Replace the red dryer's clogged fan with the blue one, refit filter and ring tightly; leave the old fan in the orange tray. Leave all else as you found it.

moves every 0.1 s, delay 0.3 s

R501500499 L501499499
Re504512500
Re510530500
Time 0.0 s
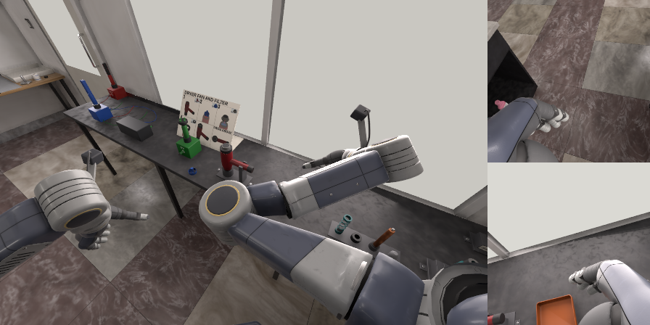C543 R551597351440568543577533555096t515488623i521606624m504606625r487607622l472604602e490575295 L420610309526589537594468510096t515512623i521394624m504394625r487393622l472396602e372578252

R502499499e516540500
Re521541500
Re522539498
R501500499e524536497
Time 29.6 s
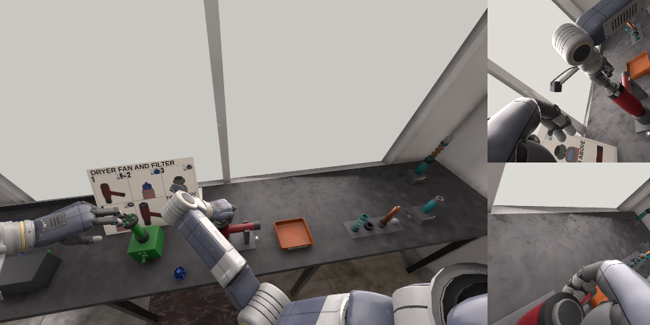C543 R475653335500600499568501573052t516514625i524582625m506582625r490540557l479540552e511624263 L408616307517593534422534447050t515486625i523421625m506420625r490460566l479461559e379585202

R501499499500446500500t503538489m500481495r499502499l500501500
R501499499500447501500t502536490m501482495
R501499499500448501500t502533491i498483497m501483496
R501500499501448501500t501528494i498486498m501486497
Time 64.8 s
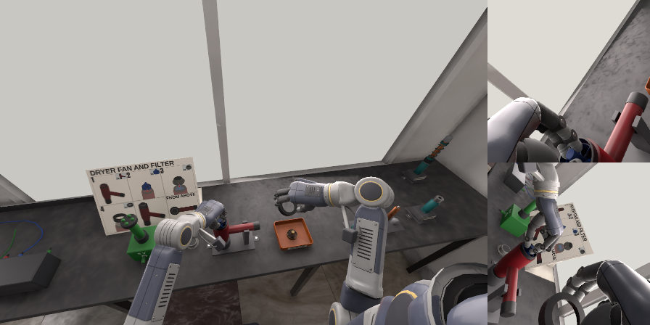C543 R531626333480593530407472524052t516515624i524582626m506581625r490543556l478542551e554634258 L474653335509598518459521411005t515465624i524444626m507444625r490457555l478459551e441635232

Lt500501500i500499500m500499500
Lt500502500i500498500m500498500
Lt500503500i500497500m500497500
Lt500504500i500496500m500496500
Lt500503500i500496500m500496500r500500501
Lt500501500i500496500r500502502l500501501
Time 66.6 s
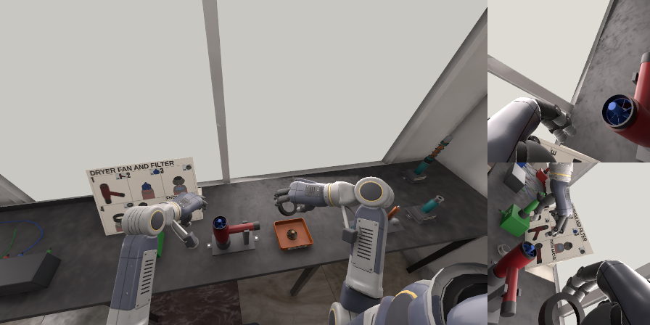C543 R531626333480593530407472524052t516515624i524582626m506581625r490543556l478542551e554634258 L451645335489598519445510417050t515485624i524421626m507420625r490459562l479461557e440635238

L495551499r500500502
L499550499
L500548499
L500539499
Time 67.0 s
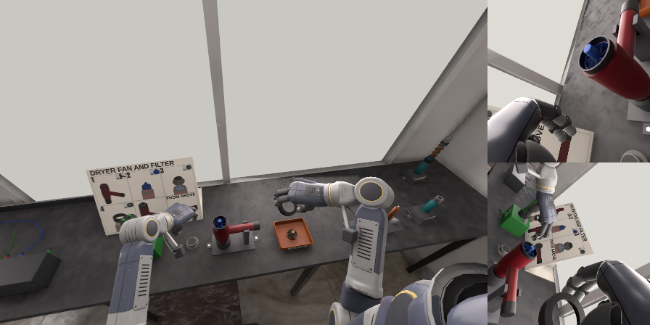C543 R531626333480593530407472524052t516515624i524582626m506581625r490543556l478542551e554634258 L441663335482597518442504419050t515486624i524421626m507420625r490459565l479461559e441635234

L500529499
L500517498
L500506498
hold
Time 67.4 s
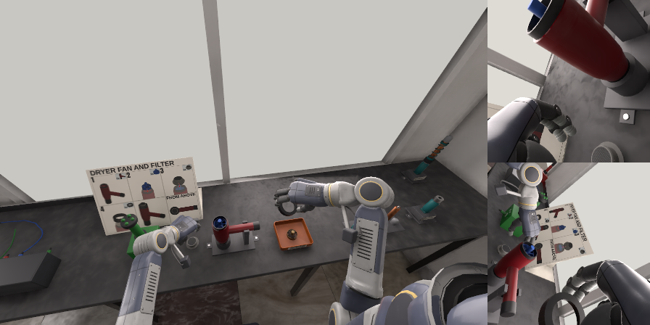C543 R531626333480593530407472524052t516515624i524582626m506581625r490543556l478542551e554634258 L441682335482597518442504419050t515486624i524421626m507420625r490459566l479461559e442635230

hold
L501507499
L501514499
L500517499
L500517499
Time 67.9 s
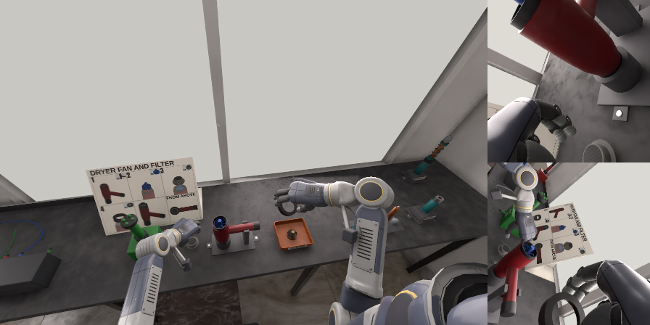C543 R531626333480593530407472524052t516515624i524582626m506581625r490543556l478542551e554634259 L441685335482597518442504419050t515486624i524421626m507420625r490459566l479461559e442635230

L500515499
L500511499
L500506499
hold
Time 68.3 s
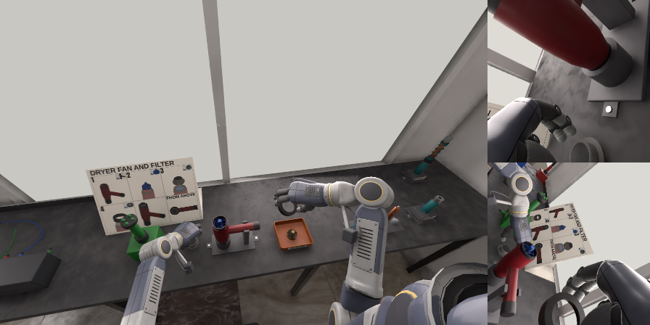C543 R531626333480593530407472524052t516515624i524582626m506581625r490543556l478542551e554634258 L441693335482597518442504419050t515486624i524421626m507420625r490459566l479461559e442635230

hold
Lt500496500i500505500m500504500
Rt500524495i498487498 Lt500488500i500512500m500512500
Lt500488500i500512500m500512500
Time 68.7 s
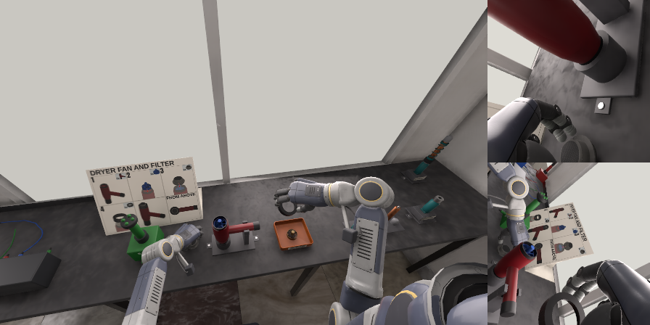C543 R531626333480593530407472524052t516515624i524582626m506581625r490543556l478542551e554634258 L441696335482597518442504419050t515486624i524421626m507420625r490459566l479461559e442635230

Lt500497500i500502500m500501500
Lt501494499i499502499m499500499r500500498l500499499
Lt501490498i499503498m499502498r500500497l501500497
Lt501492499m500504499r500500497l501499497
Lt500491498i499506499m500505499r500500497
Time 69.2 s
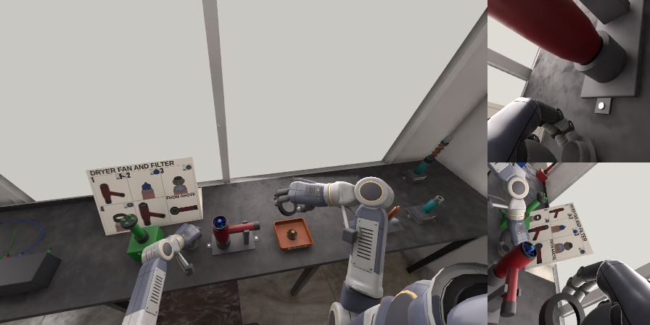C543 R531626333480593530407472524052t515514624i524581625m506581625r490543556l478542551e554634258 L441696335482597518442504419034t515479625i524430626m507429626r490459566l479461559e442635230

Lr500500497l501500498
Ll500500498
Lr500500497l500500498
L500497499
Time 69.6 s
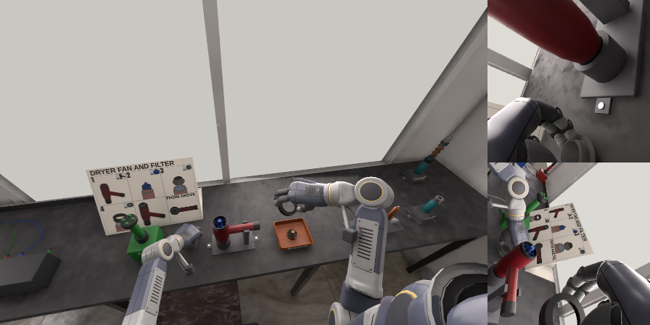C543 R531626333480593530407472524052t515514624i524581625m506581625r490543556l478542551e554634258 L441696335482597518442504419033t515477624i524429625m506428625r490459562l479460556e442635230

L500488499r500499497l500499498
L500477499
L500465499
L500456499r500499499l500499499
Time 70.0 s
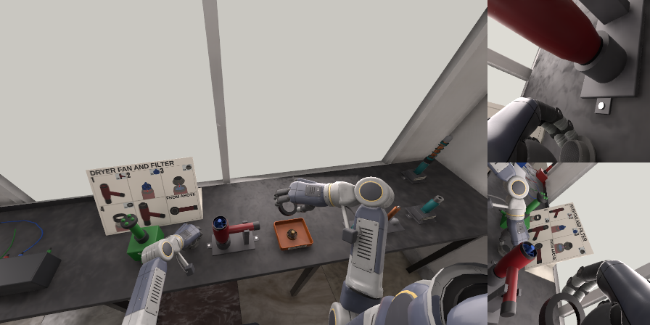C543 R531626333480593530407472524052t515514624i524581625m506581625r490543556l478542551e554634258 L441695335482597518442504419033t515477624i523430625m506429625r490459559l479460554e442635230

Rt502524496i498488499 L500450500
L500447500
L500447499
Rt502525495m501488498 L502448499
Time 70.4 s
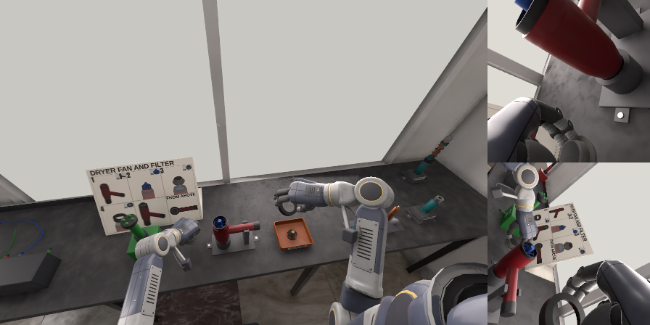C543 R531626333480593530407472524052t515514624i524581625m506581625r490543556l478542551e554634258 L442681334482597518442504419033t515477624i523430625m506429625r490458557l478459552e442635229

Rt503527494i498487498 L510450500500502500500
L519455499499506499500
Rt503529494i498486498m500486497 L528466499499516499500
Ri497485498 L535477499498527499500
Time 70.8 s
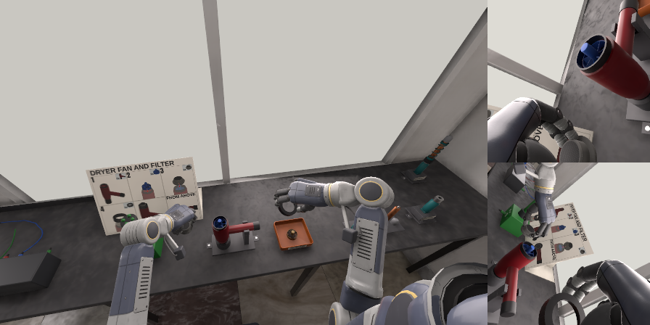C543 R531626333480593530407472524052t515514624i524581626m506581625r490543556l478542551e554634258 L442659334482596519442505419033t515477624i523430625m506429625r490458557l478459551e441635233

Rt502528494 L542486499498531500500
Rt501527494i498486498 L546491499499531499500
L544497498499528499500
L536503498499522499500e495495520
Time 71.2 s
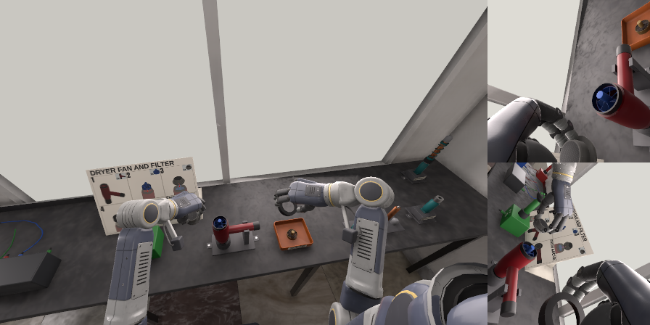C543 R531626333480593530407472524052t516515624i524582625m506581626r490543556l478542551e554634259 L454644335487597521425504434033t515477624i523430625m506429625r490458557l478459551e438634244

Rt501526494i498487498m501488497 L521511499499513499500e497498508
L506515499
Rt501525495i498487499 L500511499
hold
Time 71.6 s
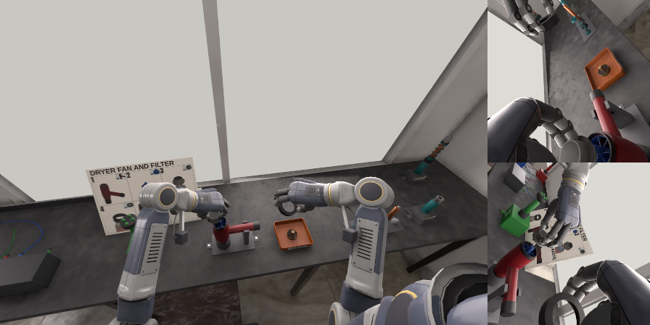C543 R531626333480593530407472524052t516515624i523581625m506581626r490543556l478542551e554634258 L472642334496597522405503470033t515477624i523430625m506429625r490458557l478459551e436632254

hold
hold
L500500499
L500502499
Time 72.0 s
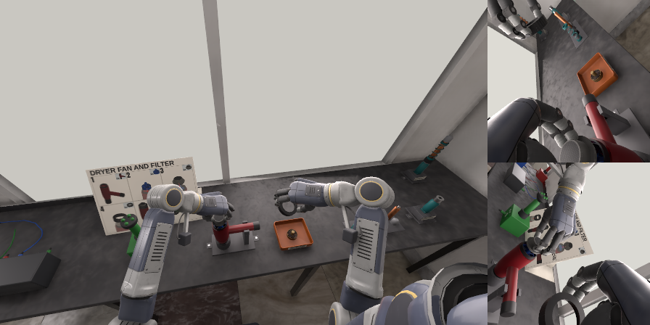C543 R531626333480593530407472524052t516515624i523582625m506581625r490543556l478542551e554634258 L474647334498598522404504474033t515477624i523430625m506429625r490458557l478459551e437632253

L500504499500500499500
L500505499
L499505499
L499505499
L500505499
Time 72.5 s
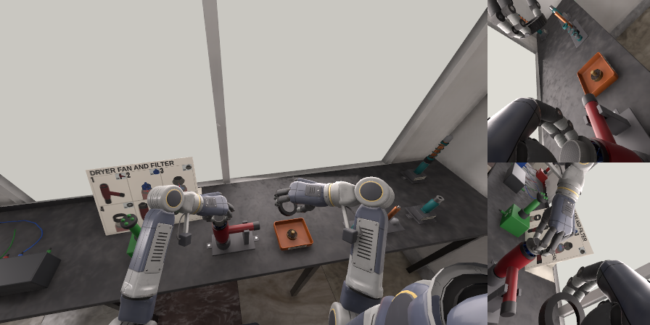C543 R531626333480593530407472524052t516515624i523582626m506581625r490543556l478542551e554634258 L474648335498598522404504474033t515477624i523430625m506429625r490458557l478459551e437632253

L500504499
L500504499
L500504499
hold
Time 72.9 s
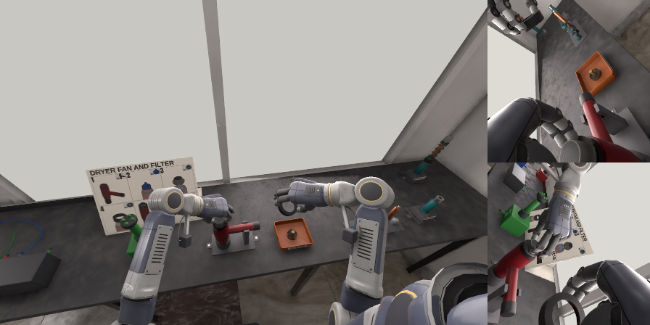C543 R531626333480593530407472524052t516515624i523582626m506581625r490543556l478542551e554634258 L474650335499598522404505473033t515477624i523430625m506429625r490458557l478459551e437632251

hold
Lt500493499i500504499m500503499r500499499
Lt500498500i500501500m500501500
Lt500501500i500499500m500499500r500501500
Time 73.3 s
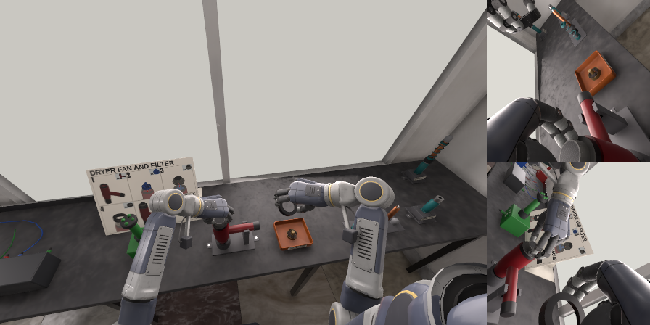C543 R531626333480593530407472524052t516515624i523582626m506581625r490543556l478542551e554634259 L474651335499598522404505473033t514477624i523430625m506429625r490458556l478459551e437633251

Lt500502500i500498500m500498500r500501501
Lt500503500i500496500m500497500
Lt500504500i500495500m500496500
Rt500525495 Lt501507500i500493500m500494500r500501502l500501501
Lr500501506l501502505
Lt501503500l500501504
hold
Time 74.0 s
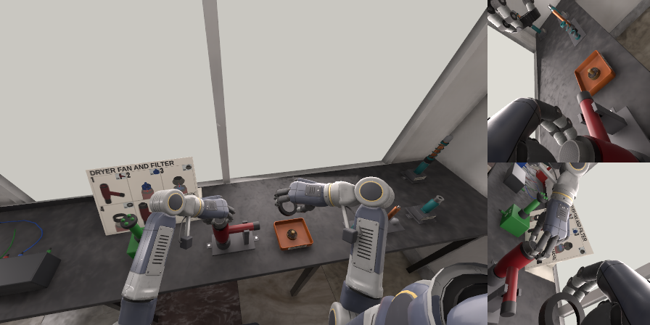C543 R531626333480593530407472524052t516515624i523582626m506581625r490543556l478542551e554634258 L474652335499598522404505473042t514482624i524425625m506424625r490458557l478459551e437633251

L499498499r500500502l500500502
L499489499r500500502
L498478498t500504500i500496500m500496500
L489470494500499499500t500512500i500488500m500488500r500500502l500500502
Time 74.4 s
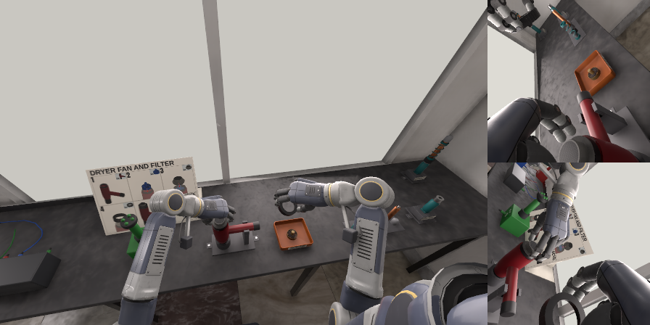C543 R531626333480593530407472524052t515515624i523582626m506582625r490543556l478542551e554634258 L474652335499598522404505473050t515486624i524421625m506421625r490459563l478460556e437633251

R498500499500499499500 L478468490501497497500t500520500i500480500m500480500
R489501499499493498500 L465473485501495496500t500522499i500481500m500478500
R478504500499487496500 L456480482501494495500
R467507501498479494500 L453484480502494494500i500494499l501501501
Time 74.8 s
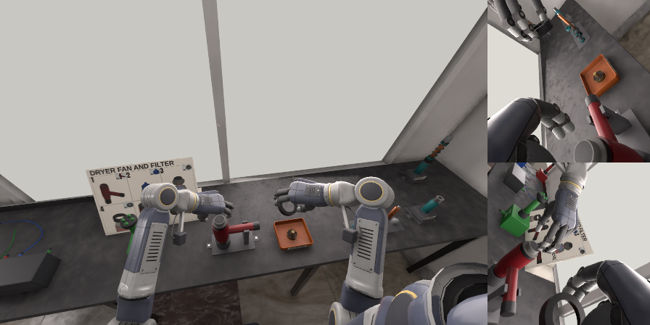C543 R531626333480593530407472524052t515515624i523582626m506582625r490543556l478542551e554634258 L471642333499597522404506472067t515494624i524412626m506412625r490459565l478460558e436632253

R458509502497473492500e513490533 L452485480502494495500
R452509502497470491500 L452485481501494495500
R451510502497470491500 L453485481501494495500
R450510502497469491500 L453485480501494495500
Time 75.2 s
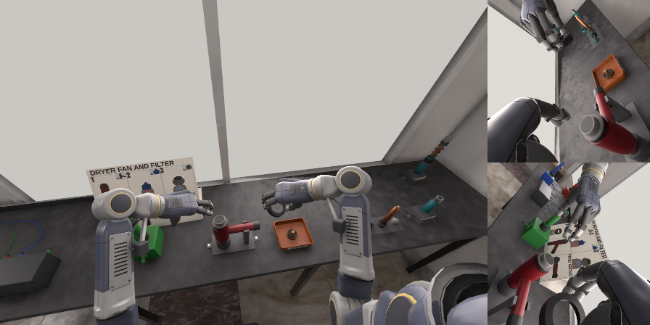C543 R520629334480595522402479501052t515515624i523582626m506582625r490543556l478542551e557632265 L453633326505597526408514464096t515512623i524395624m506394625r490459566l479461559e435633249

R450510502497469492500 L453485480501494495500
R453509501497471492500 L454485481501494495500
R456509501498473493500 L457486482501494495500e479496502
R457510501498472493500 L459486483501494495500e470495493
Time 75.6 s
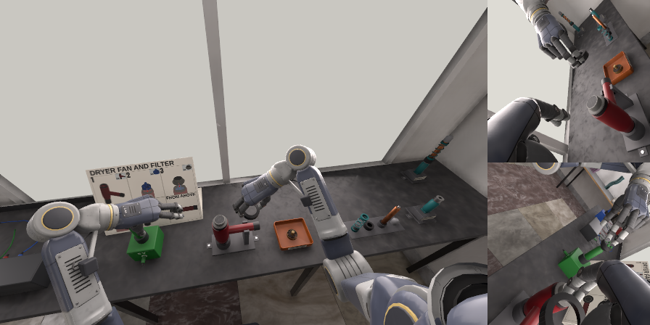C543 R499634334487599509410492457052t515515624i523582626m506582625r490543556l478542551e558625284 L433626317510595529413522456096t515512623i524395625m506394625r490459566l479461560e433633247

R458512501497470493500 L460487483501495495500e467494487
R470513500499470495500 L466489485501496496500e472494488
R487513499500471498500 L475492488501497497500e480495491
R499511499500476500500 L487495493501498499500e488497495
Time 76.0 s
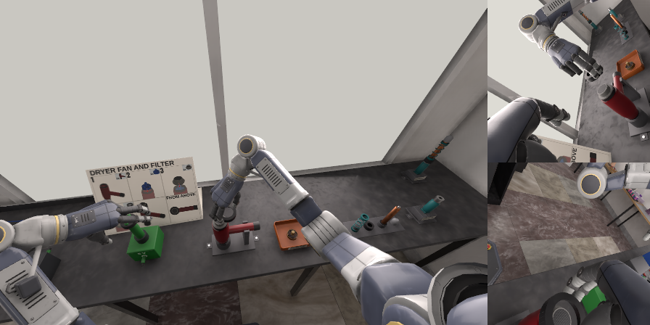C543 R480638335497600501436499423052t515515624i523582626m506582625r490543556l478542551e547612302 L414620310515594532419530449096t515512623i524395625m506394625r490459566l479461560e425632246

R502508500500482501500 L497497497500499500500e495498498
R503507500501486501500
R502506499501488500500
R500504498500493500500
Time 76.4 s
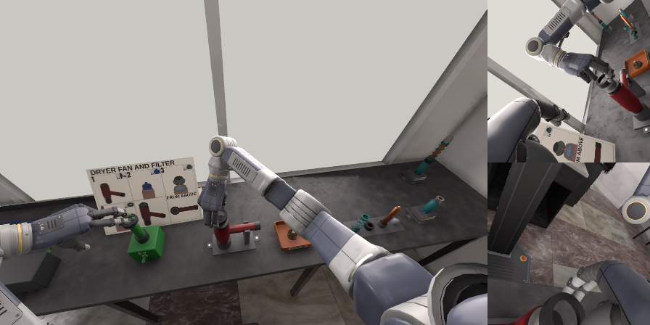C543 R475644335500600499471500404052t515515624i523582626m506582625r490543556l478542551e533600310 L405617306517593534422534447096t515512623i524395625m506394625r490459566l479461560e416629242

R500501499500497500500
hold
Rt502525495m500487497
hold
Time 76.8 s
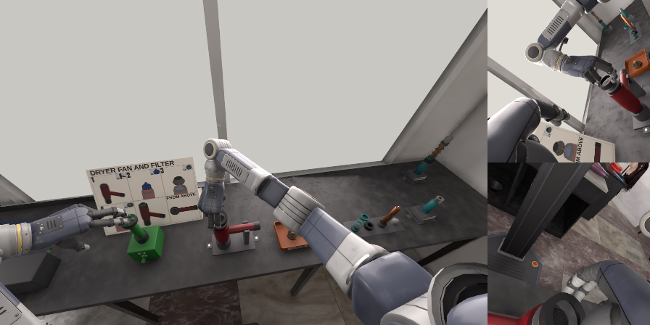C543 R474646335500600500485500401052t515515624i523582626m506582625r490543556l478542551e529597310 L405618306517593533422533446096t515512623i524395625m506394625r490459566l479461560e416629242

hold
L502499499
R503500498 L502499500
hold
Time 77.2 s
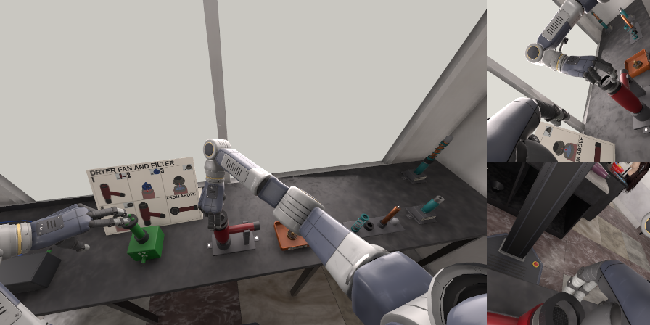C543 R474646335500600500486500401052t515515624i523582626m506581625r490543556l478542551e529597310 L405617306517593533422533446096t515512623i524395625m506394625r490459566l479461560e416629242

L502499499
hold
hold
hold
R501502500
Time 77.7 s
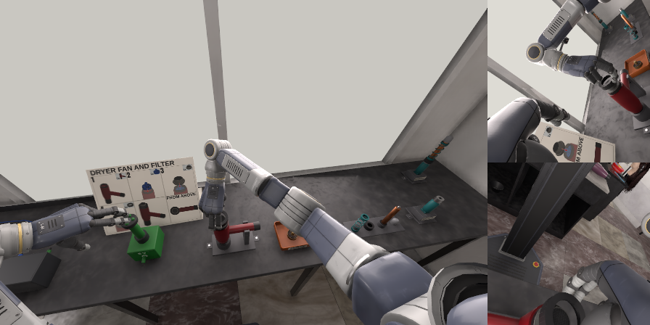C543 R475647335500600500485500401052t515515624i523582626m506581625r490543556l478542551e529598310 L405617307517593533422533446096t515512623i524395625m506394625r490459566l479461560e416629242

R502504500
R502505500
R502505500
R501505499
R501504499
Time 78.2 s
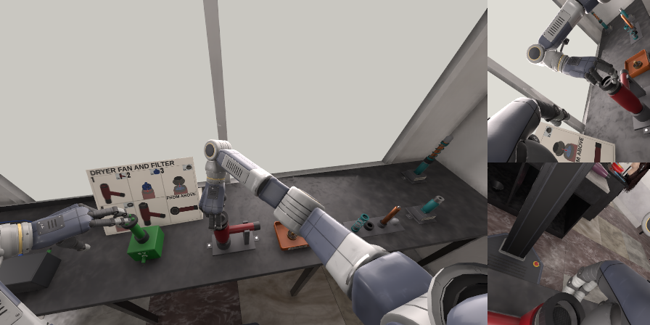C543 R475647335500600500485500401052t515515624i523582626m506581625r490543556l478542551e529598310 L405617307517593533422533446096t515512623i524395625m506394625r490459566l479461560e416629242

R501504499
R501504499
R501504499
R501504499
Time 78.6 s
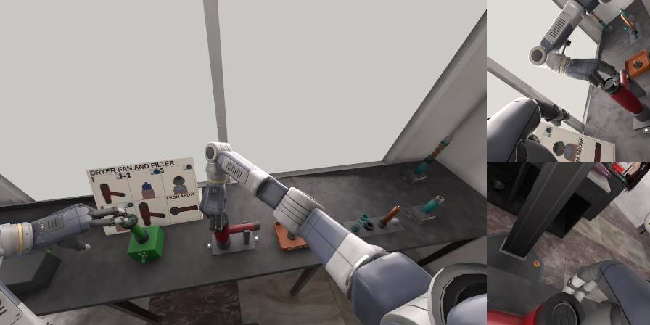C543 R475650335500600500485500401052t515515624i523582626m506581625r490543556l478542551e529598310 L405617307517593533422533446096t515512623i524395625m506394625r490459566l479461560e416629242

R501504499
R502504499
hold
hold
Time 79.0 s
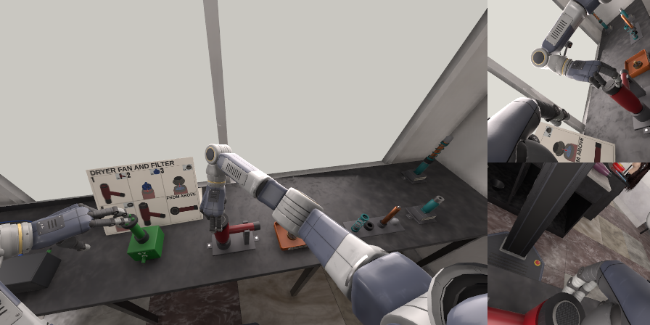C543 R475652335500600500485500401052t515515624i523582626m506581625r490543556l478542551e528598309 L405617307517593533422533446096t515512623i524395625m506394625r490459566l479461560e416629242

R501500499500510500500
R501500499500522500500
R502500498500536500500
R502501498501547500500
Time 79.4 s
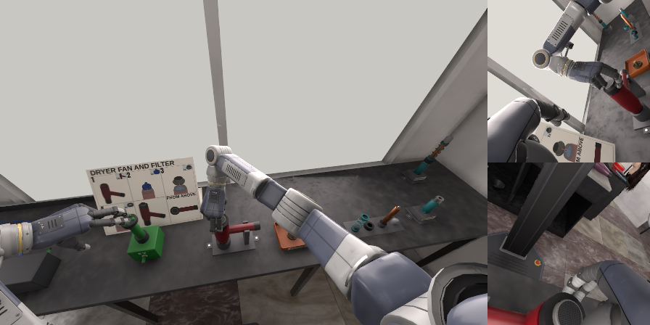C543 R475653335500600500485500401052t515515624i523582626m506581625r490543556l478542551e528598309 L405617307517593533422533446096t515512623i524395625m506394625r490459566l479461560e416629242

R502501498501553500500
R502500497500554500500e531537464
R501500497500554500500
R501501498500554500500
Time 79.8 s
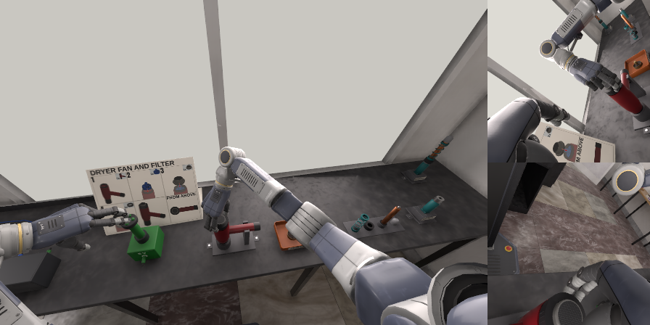C543 R475653335500600500440500420052t515515624i523582626m506581625r490543556l478542551e539609304 L406617307517593533422533446096t515512623i524395625m506394625r490459566l479461560e416629242

R501501498500554500500
R500500498501554500500
R500501498501554499500
R500501498500553499500
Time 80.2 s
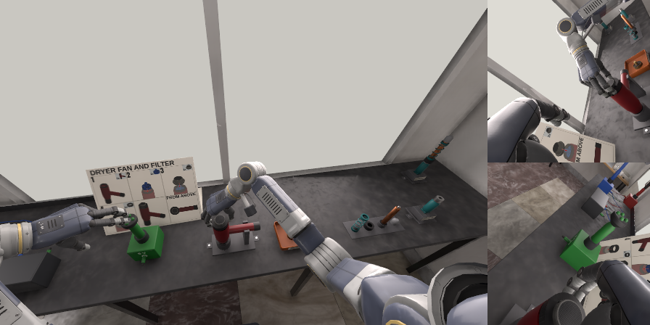C543 R475653335500600499401500488052t515515624i523582626m506581625r490543556l478542551e549624287 L405617307517593533422533446096t515512623i524395625m506394625r490459566l479461560e416629242

R500500498500553500500
R500500498500554499500
R500501498500554499500
R499501499500554499500
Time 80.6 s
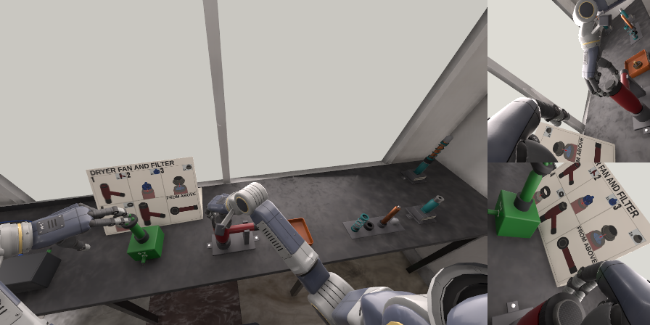C543 R475653335500600499423500564052t515515624i523582626m506581625r490543556l478542551e548631271 L405617307517593533422533446096t515512623i524395625m506394625r490459566l479461560e416629242

R499501499500554499500
R500500499500554499500
R500500499500554499500
R500500499499552499500
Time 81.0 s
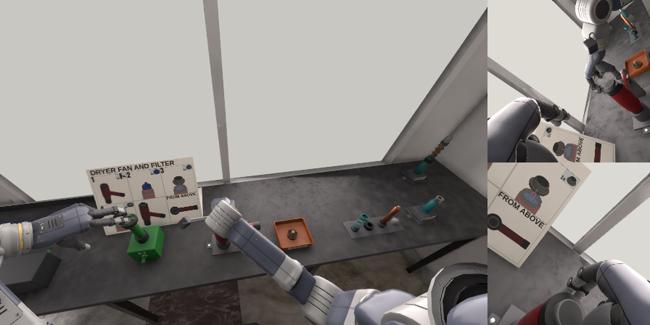C543 R474653335499600500492500600052t515515624i523582626m506581625r490543556l478542551e541631272 L405617307517593533422533446096t515512623i524395625m506394625r490459566l479461560e416629243

R500500499499541499500
R500500499499529499500
R501499499500523500500e472490494
R501499499500521500500e466492482
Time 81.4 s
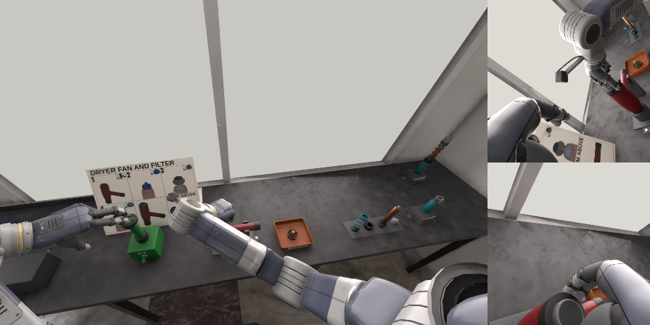C543 R474653335499600501566500575052t515515624i523582626m506581625r490543556l478542551e524624280 L405617307517593533422533446096t515512623i524395625m506394625r490459566l479461560e416629242

R500500498499521500500t501518497i499491499m501491498e465489482
R500500498499521500500t500505500i500497500m500497500e468485488
R501500499500519500500t500499500i500501500m500501500e475484492
R501500499500511500500t500498500i499502500m500502500
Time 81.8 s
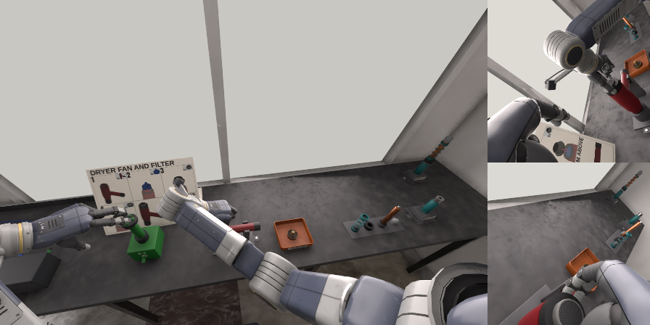C543 R474653335500600501590500544052t515515624i523582626m506581625r490543556l478542551e512619278 L406617307517593533422533446096t515512623i524395625m506394625r490459566l479461560e416629242

Rt500497500i499503500m500503500
Rt500495500i499504500m500504500r500500501
Rt500493500i500507500m500506500r500500503l500500503
Ri501504500m500503500r500498505l501498505
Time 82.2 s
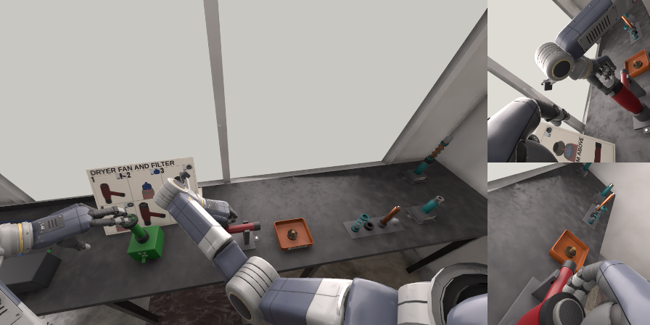C543 R474654335500600500598500520056t515513624i524584626m506584625r490543556l478542551e502614275 L406617307517593533422533446096t515512623i524395625m506394625r490459566l479461560e416629242

R501499499500496500500t500497500i501499500m501500500r501496505l501497504
R501499499500487500500r500498505l501498504
R502500500501475501500r500499504l500499504
R502500499501461501500l500500502
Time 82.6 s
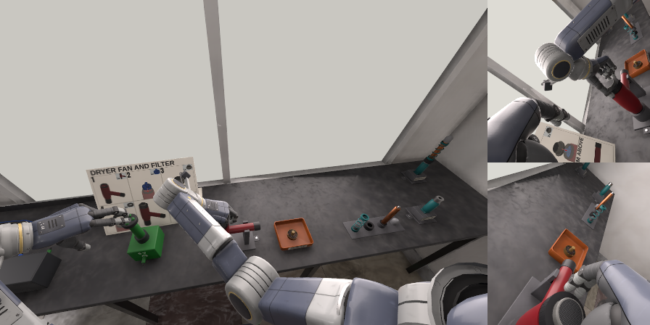C543 R474654335500600500598500520068t515506624i523590626m506589625r490542559l478541554e502614275 L406617307517593533422533446096t515512623i524395625m506394625r490459566l479461560e416629242

R502499499500451500500t500501500r500500502l500500502
R502499499500447500500
R502500499500447500500
R501500499500447500500
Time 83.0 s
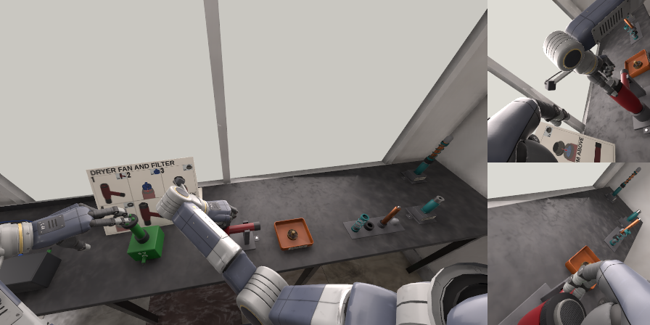C543 R474654335499600500584501554067t515505624i524588626m507588625r490540565l478539559e509621270 L406617307517593533422533446096t515512623i524395625m506394625r490459566l479461560e416629242

R501500499501446500500
R501500499501446500500
R502499499500447500500
R502499500500448501500
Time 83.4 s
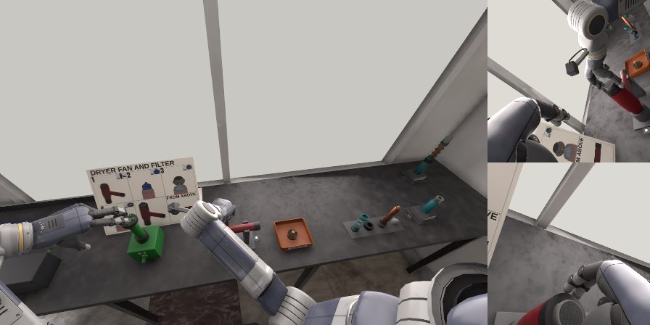C543 R474654335500600499521501598067t515506624i524588626m507588625r490540566l478539560e526631263 L406617307517593533422533446096t515512623i524395625m506394625r490459566l479461560e416629242

R502500500500449501500
R502500500500448501500
R501500500499447501500
R501500500499446500500e487488535
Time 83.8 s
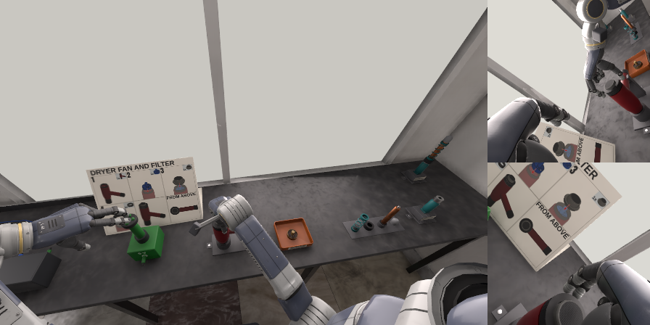C543 R474653335501600500444501583067t515506624i524588626m507588625r490540566l478539560e536633260 L405617307517593533422533446096t515512623i524395625m506394625r490459566l479461560e416629243

R501499500500446500500
R501498500499446501500
R502499499499446500500
R502499499500446500500
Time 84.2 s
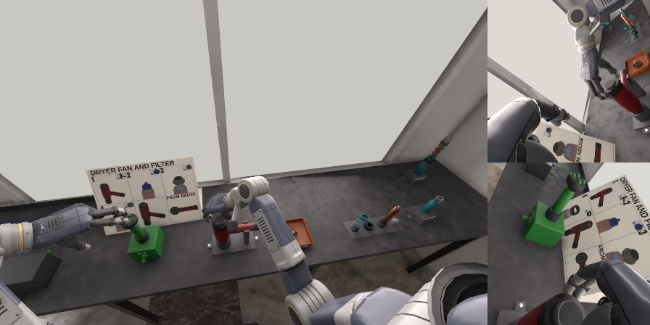C543 R474654335501600500402501519067t515506624i524588626m507588625r490540566l478539560e533630270 L405617307517593533422533446096t515512623i524395625m506394625r490459566l479461560e416629242

R502499499500447500500
R502499500499447500500
R502499500499451500500t500506500i500495500m500494500
R501498499500463501500t500502500i500498500m500496500
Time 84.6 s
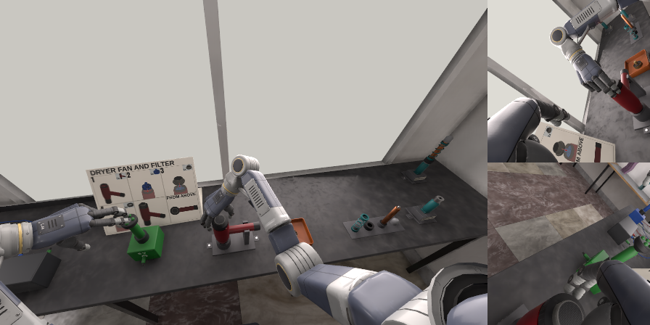C543 R474654335500600501419501441067t515506624i524588626m507588625r490540566l478539560e528620289 L405617307517593533422533446096t515512623i524395625m506394625r490459566l479461560e416629242

R501499498500477501500t501514499i499494500m499493499r500500499l501500499
R502499498500489500500t500504500i500496500m500496500r500501500l501500500
Rt500499500i500496500m500495500
Rt500513499i500494499m500493499r500500499l500500499
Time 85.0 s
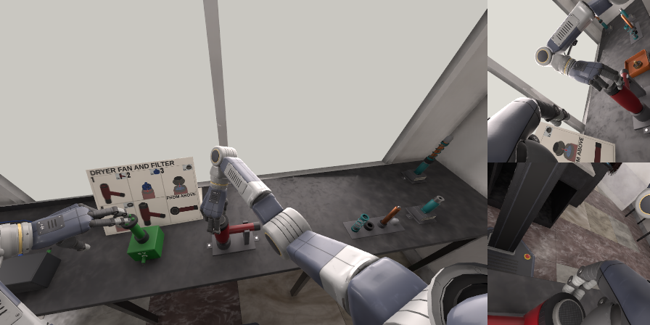C543 R475654335500600500475500403060t515509624i524584626m507584625r490540566l478539560e522606301 L405617306517593533422533446096t515512623i524395625m506394625r490459566l479461560e416629242

Rt502532493i499487498m500487496r500500497l500500498
Rt504547485i498480496m499480494l500500497
Ri498479496r500500497
R501499499t504543486i498477496m500477494r500500497l501501497
